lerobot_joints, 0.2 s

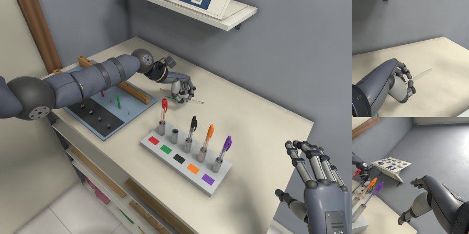R joints 11 61 -39 94 26 38 30, 542 -253 180, 67 60 -43, 32 29 90, 96, tips 15 -12 123, 21 106 124, 4 106 125, -13 107 122, -28 104 102. L joints 42 6 -16 48 48 -50 3, 708 95 44, -4 -56 -82, -100 6 0, 0, tips 18 -36 106, 19 -55 108, 6 -44 65, -10 -43 58, -22 -41 53. Torso joints 816. Base. Camera 214 -182 553, 58 38 -72, 61 -79 8
{"right_j1.pos": 11.0, "right_j2.pos": 60.8, "right_j3.pos": -39.0, "right_j4.pos": 93.7, "right_j5.pos": 25.9, "right_j6.pos": 37.7, "right_j7.pos": 29.8, "right_grip.pos": 100, "right_thumb_x.pos": 15.0, "right_thumb_y.pos": -12.1, "right_thumb_z.pos": 123.1, "right_index_x.pos": 21.1, "right_index_y.pos": 105.7, "right_index_z.pos": 124.2, "right_middle_x.pos": 4.0, "right_middle_y.pos": 106.4, "right_middle_z.pos": 125.3, "right_ring_x.pos": -12.5, "right_ring_y.pos": 106.7, "right_ring_z.pos": 121.6, "right_little_x.pos": -28.2, "right_little_y.pos": 104.4, "right_little_z.pos": 102.2, "left_j1.pos": 42.0, "left_j2.pos": 6.5, "left_j3.pos": -15.8, "left_j4.pos": 48.1, "left_j5.pos": 47.9, "left_j6.pos": -49.6, "left_j7.pos": 3.0, "left_grip.pos": 0, "left_thumb_x.pos": 17.6, "left_thumb_y.pos": -36.5, "left_thumb_z.pos": 106.5, "left_index_x.pos": 18.9, "left_index_y.pos": -55.4, "left_index_z.pos": 108.4, "left_middle_x.pos": 6.1, "left_middle_y.pos": -44.2, "left_middle_z.pos": 64.7, "left_ring_x.pos": -9.7, "left_ring_y.pos": -42.6, "left_ring_z.pos": 57.5, "left_little_x.pos": -21.5, "left_little_y.pos": -40.7, "left_little_z.pos": 52.7, "t1.pos": 816.4, "forward.pos": 0.0, "left.pos": 0.0, "turn_left.pos": 0.0}

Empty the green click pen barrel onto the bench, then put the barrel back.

{"right_j1.pos": 11.0, "right_j2.pos": 60.8, "right_j3.pos": -39.0, "right_j4.pos": 93.7, "right_j5.pos": 25.9, "right_j6.pos": 37.7, "right_j7.pos": 29.8, "right_grip.pos": 100, "right_thumb_x.pos": 14.9, "right_thumb_y.pos": -12.0, "right_thumb_z.pos": 123.1, "right_index_x.pos": 21.1, "right_index_y.pos": 105.6, "right_index_z.pos": 124.3, "right_middle_x.pos": 3.9, "right_middle_y.pos": 106.3, "right_middle_z.pos": 125.3, "right_ring_x.pos": -12.6, "right_ring_y.pos": 106.7, "right_ring_z.pos": 121.6, "right_little_x.pos": -28.2, "right_little_y.pos": 104.3, "right_little_z.pos": 102.2, "left_j1.pos": 42.0, "left_j2.pos": 6.8, "left_j3.pos": -13.6, "left_j4.pos": 47.3, "left_j5.pos": 52.4, "left_j6.pos": -50.2, "left_j7.pos": 0.3, "left_grip.pos": 0, "left_thumb_x.pos": 18.5, "left_thumb_y.pos": -41.1, "left_thumb_z.pos": 104.4, "left_index_x.pos": 19.6, "left_index_y.pos": -52.0, "left_index_z.pos": 106.4, "left_middle_x.pos": 6.0, "left_middle_y.pos": -44.2, "left_middle_z.pos": 64.6, "left_ring_x.pos": -9.8, "left_ring_y.pos": -41.9, "left_ring_z.pos": 58.1, "left_little_x.pos": -21.4, "left_little_y.pos": -40.9, "left_little_z.pos": 53.0, "t1.pos": 816.4, "forward.pos": 0.1, "left.pos": 0.0, "turn_left.pos": 0.0}
